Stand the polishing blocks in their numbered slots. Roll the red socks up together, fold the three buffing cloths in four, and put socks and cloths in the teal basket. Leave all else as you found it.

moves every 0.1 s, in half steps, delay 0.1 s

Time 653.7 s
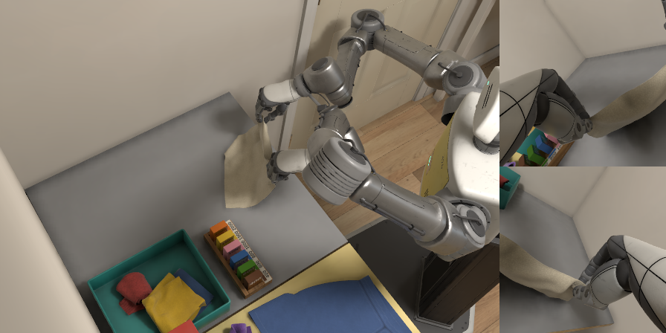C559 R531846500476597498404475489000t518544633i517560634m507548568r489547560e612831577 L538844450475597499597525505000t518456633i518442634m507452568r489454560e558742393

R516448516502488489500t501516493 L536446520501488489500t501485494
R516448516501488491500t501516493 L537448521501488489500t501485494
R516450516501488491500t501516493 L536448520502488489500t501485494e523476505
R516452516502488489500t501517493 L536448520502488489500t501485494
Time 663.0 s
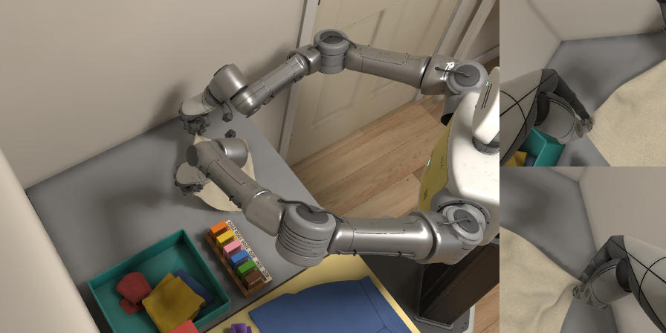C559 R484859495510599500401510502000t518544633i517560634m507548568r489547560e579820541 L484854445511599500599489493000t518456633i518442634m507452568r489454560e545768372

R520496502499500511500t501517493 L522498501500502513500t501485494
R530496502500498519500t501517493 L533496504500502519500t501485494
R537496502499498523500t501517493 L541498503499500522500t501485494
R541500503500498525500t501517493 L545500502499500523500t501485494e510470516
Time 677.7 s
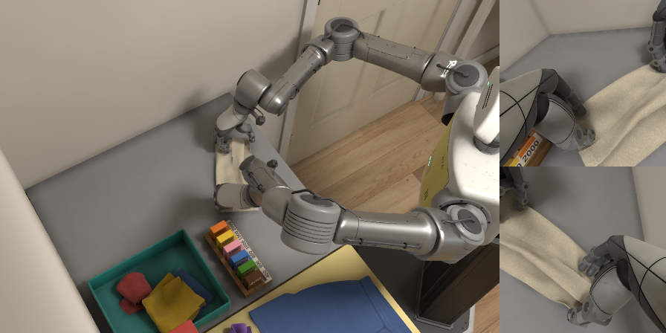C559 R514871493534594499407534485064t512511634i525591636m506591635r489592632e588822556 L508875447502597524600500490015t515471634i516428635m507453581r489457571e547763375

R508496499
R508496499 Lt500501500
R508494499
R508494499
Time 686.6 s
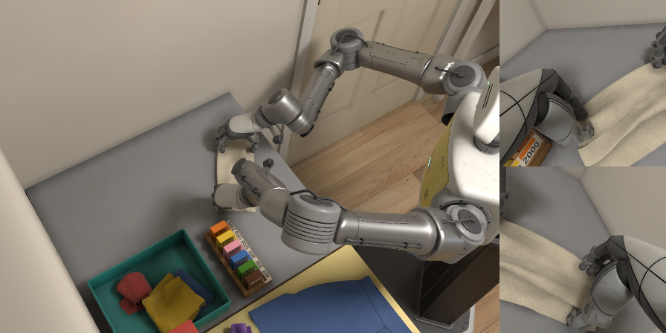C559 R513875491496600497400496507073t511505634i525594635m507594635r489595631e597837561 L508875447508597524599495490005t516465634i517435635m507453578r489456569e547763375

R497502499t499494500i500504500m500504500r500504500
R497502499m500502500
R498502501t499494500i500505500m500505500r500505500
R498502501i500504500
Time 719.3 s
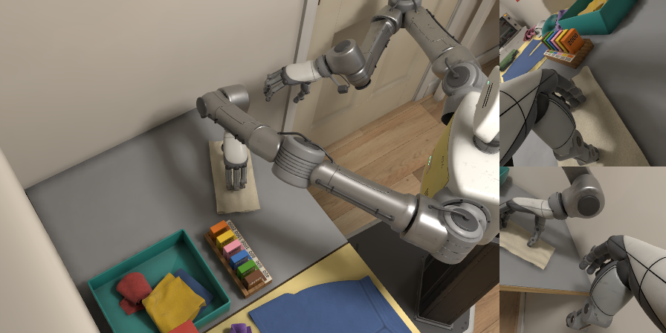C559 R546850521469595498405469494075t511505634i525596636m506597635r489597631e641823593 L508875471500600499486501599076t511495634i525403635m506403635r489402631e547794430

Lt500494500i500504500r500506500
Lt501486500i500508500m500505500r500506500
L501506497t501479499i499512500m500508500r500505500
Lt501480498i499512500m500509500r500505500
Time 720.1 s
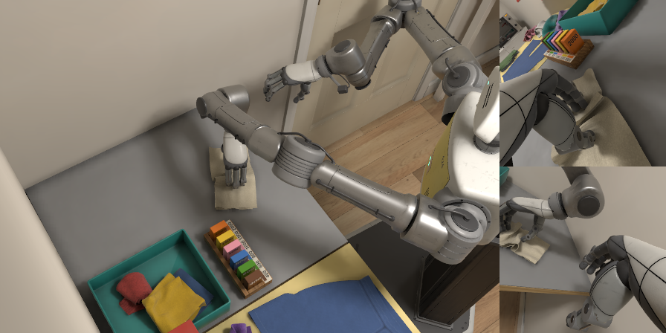C559 R546850521469595498405469494075t511505634i525596636m506597635r489597631e641823593 L508875470500600499486501599041t515473633i524418635m506414635r489415631e547794430

Lt498515501i501493501m500496501r500495500
Lt498513501i501492501m500496501
Lt498510500i500494500m500497501
Lt499506500i500495500m500497501
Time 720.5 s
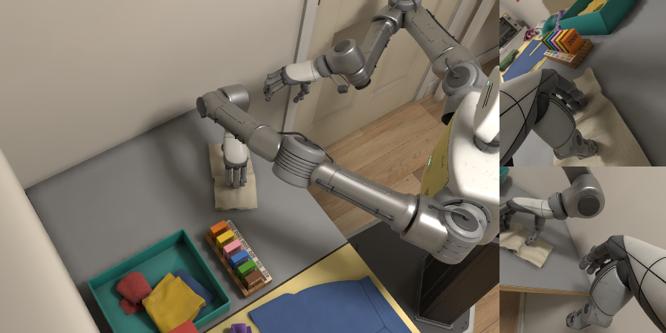C559 R546850521469595498405469494075t511505634i525596636m506597635r489597631e641823593 L508875471500600499486501599061t512488634i525411636m506411635r489410631e547794430

hold
Lt500499500i500499500m500499500r500502500
Lt501491500i500504500m500502500r500505500
Lt501482499i500509500m500504500
Lt501478497i499512499m500506499
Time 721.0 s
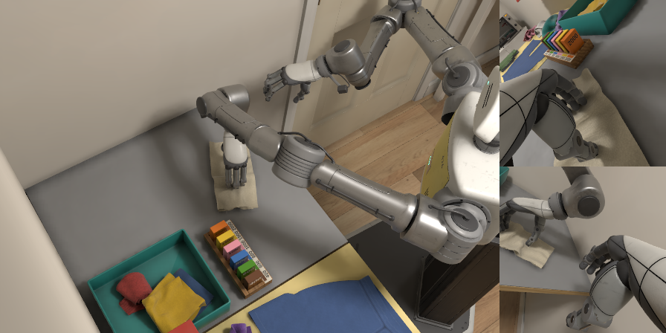C559 R546850521469595498405469494075t511505634i525596636m506597635r489597631e641823593 L508875471500600499486501599064t512490634i525409635m507411635r489412631e547794430

Lt501480497i499512498m500508499r500504500
Lt500489498i500510498m500508499r500507500
Lt499497500i500506500m500507500r500509500
Lt498503501r500508500
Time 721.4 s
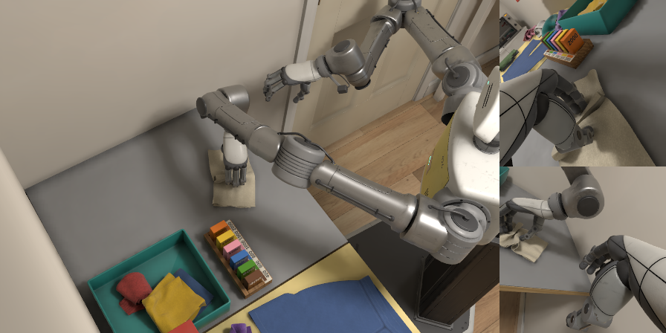C559 R546850521469595498405469494075t511505634i525596636m506597635r489597631e641823593 L508876470500600499486501599028t516467632i524424634m506421634r489420631e547794430

Lt498504501i500501501m500503501r500506500
L501504497t499504501m500502501r500504500
Lt499503501r500503500
L502506499t499503501
L502506499i501499501
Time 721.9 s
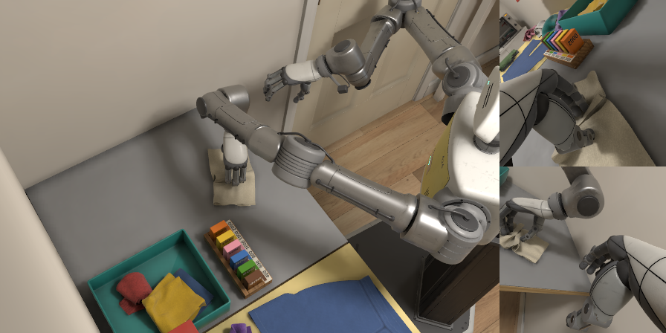C559 R546850521469595498405469494075t511505634i525596636m506597635r489597631e641822593 L508875470500600499486501599030t515471633i524426635m506424635r489428631e547794430

Lt499504501i501497501m500498501r499497500
Lt499506501i500495501m500496501r499492500
L501506497t499507501i500494501m500495501r500491500
Lt499507500i500494500
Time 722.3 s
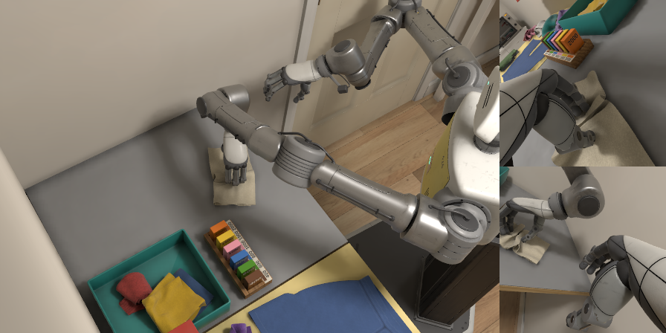C559 R546850521469595498405469494075t511505634i525596636m506597635r489597631e641823593 L508875471500600499486501599034t515474634i524424635m507423635r488423631e547794430

Lt499506500i501494500m500496500
L503504497t499505500i501495500m500496500
L503504497i501496501m500496501
Lt500499501i500501501m500501501r500502500
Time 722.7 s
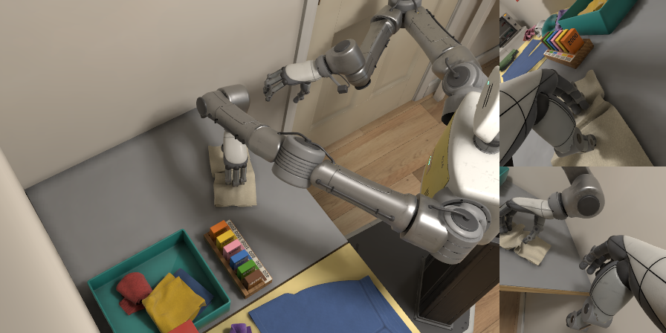C559 R546850521469595498405469494075t511505634i525596636m506597635r489597631e641823593 L508875471500600499486501599043t514479634i525420635m507420635r489419631e547794430

L501506497t500492499i500503500m500501500r500505500
L501506497t501484498i499507499m500504500
Lt502478495i499511498m500506499r500504500
L501504497t501483496i499510498m500506499r500503500
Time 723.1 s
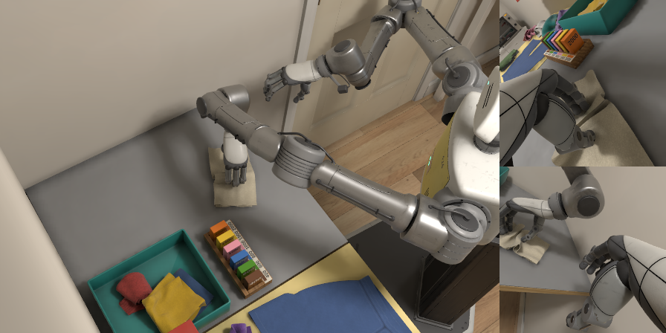C559 R546850521469595498405469494075t511505634i525596636m506597635r489597631e641822593 L508875470500600499486501599030t515469633i525424635m507422635r489424631e547794430

Lt500489497i500508498m500506499r500504500
Lt499494499i500506499m500505500r500505500
Lt499496500m500504500r500505500
L503504497t498500501i500502501r500504500
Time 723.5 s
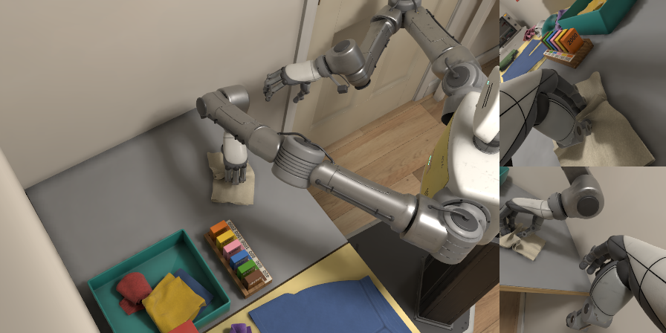C559 R546850521469595498405469494075t511505634i525596636m506597635r489597631e641822593 L508876470500600499486501599008t518455630i524434633m507429633r489429631e547794430

Lt498503502i500500501m500501501r500504500
Lt498505502i500499501r500503500
L502504499t498506502i500498501m500501501r500503500
Lt498505501m500500501
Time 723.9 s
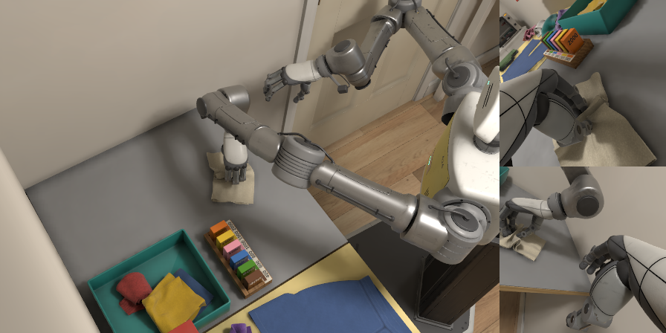C559 R546850521469595498405469494075t511505634i525596636m506597635r489597631e641822593 L508876470500600499486501599008t517458632i524435634m507431634r489433631e547794430

Lt498507502i501497501m500499501r500499500
L501506497t498508502i501497501m500500501r500497500
Lt499502501i500498501m500499501r499500500
Lt500496499i500501500m500501500r500502500
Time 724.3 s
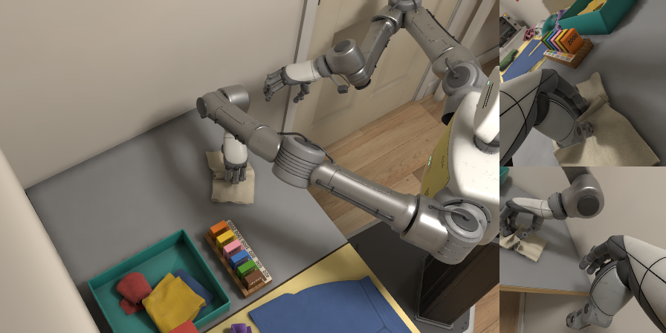C559 R546850521469595498405469494075t511505634i525596636m506597635r489597631e641822593 L508875470500600499486500599013t517461633i525434634m507432634r489433631e547794430

Lt500492498i499504499m500502500
Lt501487496i499506498m500503499
L503504497t500488496i499506498m500503499r500501500
Lt500491497i500505499m500503500
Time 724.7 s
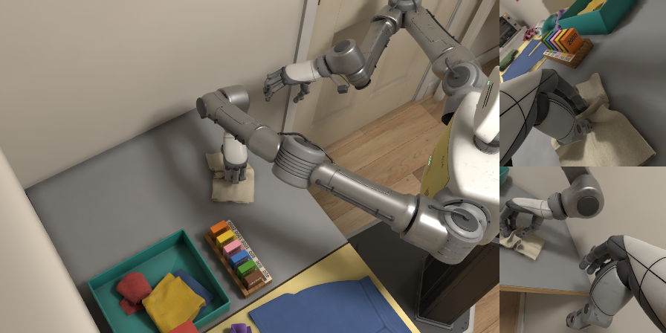C559 R546850521469595498405469494075t511505634i525596636m506597635r489597631e641823593 L508876470500600499486501599003t518454631i524437633m506434633r489435631e547794430

Lt500491497r500501500
L502504499t500491497i499506499r500502500
Lt500490496i499507498m500503499
Lt500490496r500502500
Lt500490496
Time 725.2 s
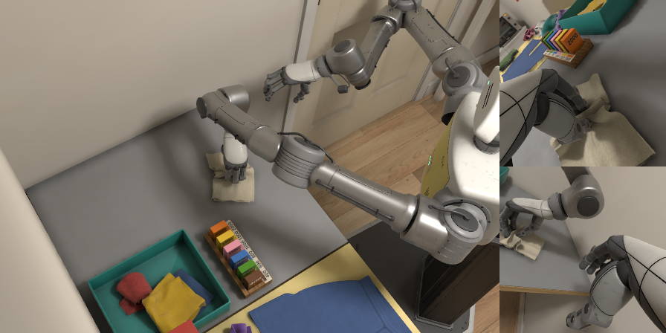C559 R546850521469595498405469494075t511505634i525596636m506597635r489597631e641822593 L508876470499600499486501599002t518454631i524437634m507435634r489437632e547794430

Lt500490496
L501506497t500489496
Lt500489496
Lt500489496m500503499
Lt500489496i499508498r500501500
Lt500489496
Lt500489496
Lt500488495m499504499r500501500
Lt500488495
Lt500488495
Lt501488495i499508497r500501499
Lt501488495
L501500497502502499500t501488495
L503490497t500488495r500501500
L503474497502504499500t500488495
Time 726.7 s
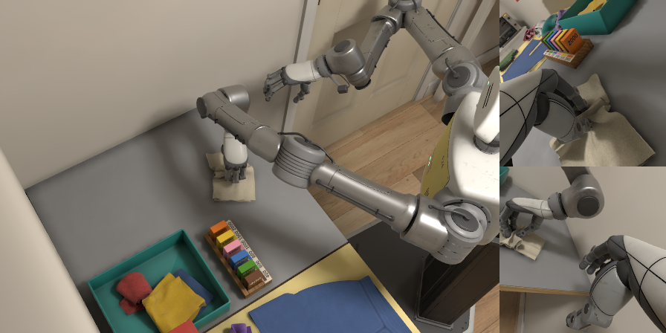C559 R546850521469595498405469494075t511505634i525596636m506597635r489597631e641823593 L508875470500600499487500599001t518454632i524437634m506436634r489439631e547794430

L503456497502504499500t500488495
L503446495502506499500t500488495
L500446494501506497500t500488495
L494446494500508500500t500488495
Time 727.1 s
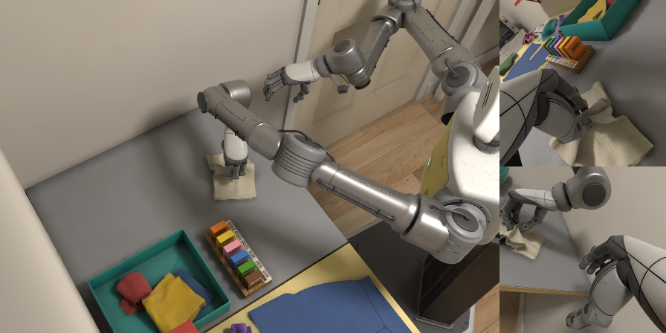C559 R546850521469595498405469494075t511505634i525596636m506597635r489597631e641822593 L508868470500600501490499599001t518454632i524437634m506436634r489439631e547788428

L491448492500516500500t500488495
L489448491500522500500t500488495
L484450491500524500500t500488495
L482450491500526500500t500488495
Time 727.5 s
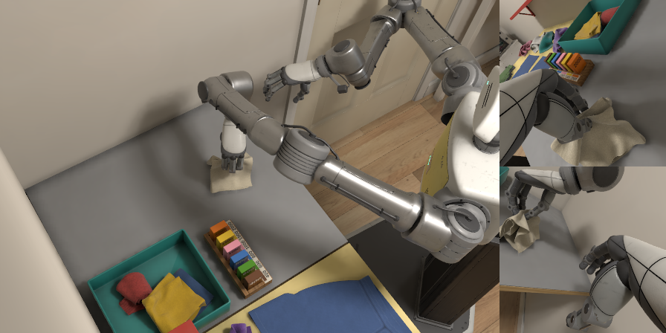C559 R546850521470595498405469494075t511505634i525596636m506597635r489597631e641822593 L506858469501600501500499600001t518454632i524437634m506436634r489439631e547780425

L480452492500526500500t500488495
L480452492500526500500t500488495
L480452490500526500500t500488495
L482454491501522502500t500488495
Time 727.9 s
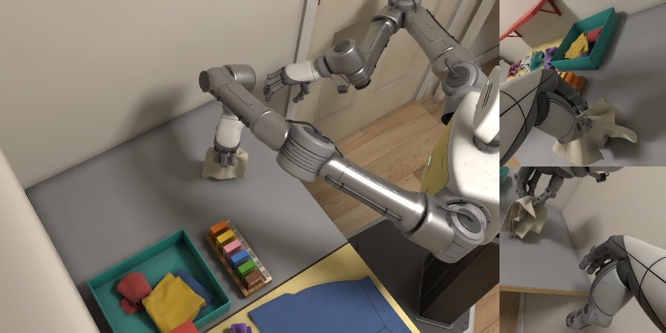C559 R546850521469595498405469494075t511505634i525596636m506597635r489597631e641822593 L502848468501600501519499598001t518454632i524437634m506436634r489439631e548773422

L489466493501518502500t500488495
L494478494t500488495
L499490496500504500500t500488496
L499496498500502500500t500488496
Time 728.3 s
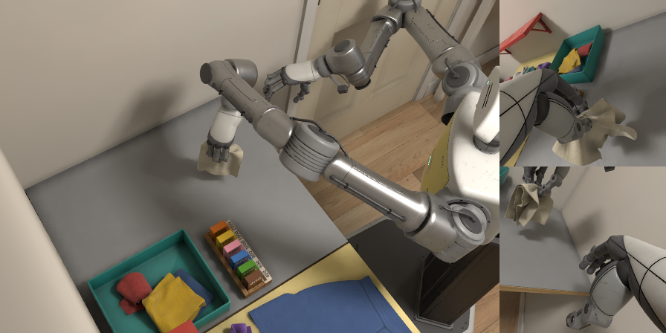C559 R546850521469595498405469494075t511505634i525596636m506597635r489597631e641822593 L499841467500600501531499595001t518454632i524437634m506436634r489439631e549767419

Lt500488495
Lt501488495i499510497m500504499
Lt501488495
Lt501488495
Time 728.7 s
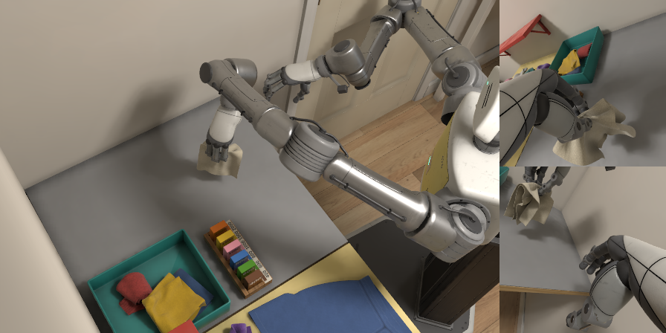C559 R546850521470595498405469494075t511505634i525596636m506597635r489597631e641822593 L498841467500600501532499595001t518453632i524436635m506436634r489439631e549767420

Lt501488495m500505498r500501500
Lt501487495
Lt501487495
Lt501487495
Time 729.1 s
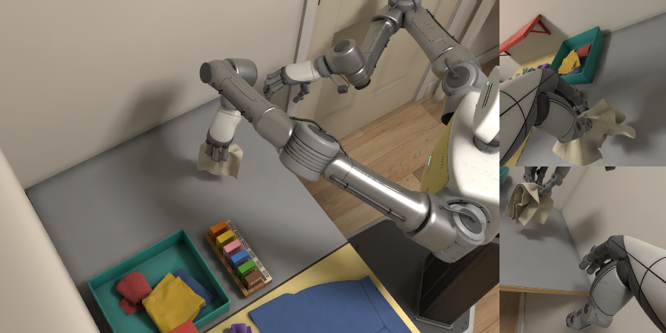C559 R546850521469595498405469494075t511505634i525596636m506597635r489597631e641822593 L498841467500600501532499595001t518454632i524437635m506437635r489440631e549767420

Lt501487495
Lt501487495
Lt501487495r500501500
Lt501487495
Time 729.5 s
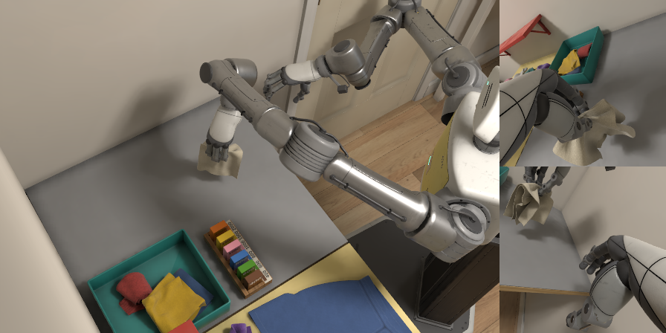C559 R546850521469595498405469494075t511505634i525596636m506597635r489597631e641822593 L498841467500600501532499595001t518454632i524437635m506437635r489440631e549767420

Lt501487494
Lt501487494
Lt501487494
Lt501487495
Lt501487495i499510497
Lt501487495
Lt501487495
Lt501486494
Lt501486494i499510496
Lt501486494
L501494489500504500500t501486494
L499486479500508500500t501486494
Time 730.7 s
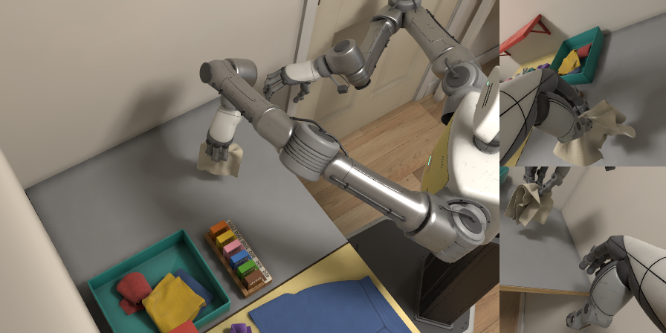C559 R546850521469595498405469494075t511505634i525596636m506597635r489597631e641822593 L498841467500600501532499595001t518454632i525437635m506437634r489441631e549767420

L496478463500514500500t501486494
L495470453500518500500t501486494
L495468447500520500500t501486494
L495466447500522500500t501486494
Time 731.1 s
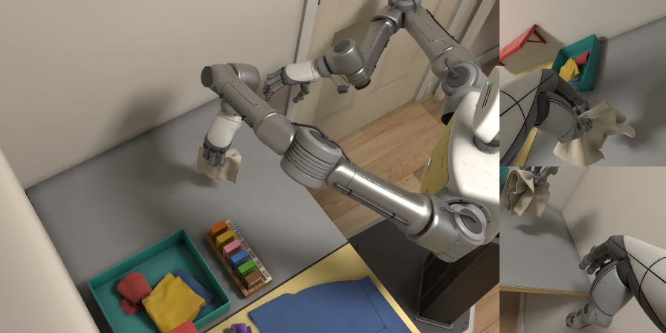C559 R546850521469595498405469494075t511505634i525596636m506597635r489597631e641822593 L497836460500600500542499591001t518454632i525437635m506437634r489441631e549762412

L494466449500522500500t501486494
L494466449500522500500t501486494
L493466448500522500500t501486495e511470446
L492468446500522500500t501486495
